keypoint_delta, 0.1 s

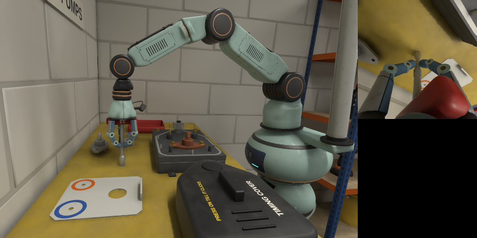R -181 230 650, 0 100 0, 37 0 -93, 10, tips 0 -13 147, 11 6 147, -11 7 146. Base. Camera 1161, 1 21 98, 100 -5 0

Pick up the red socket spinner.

R500501500504500491497500509t500511494i486491491m513492492 B500500500
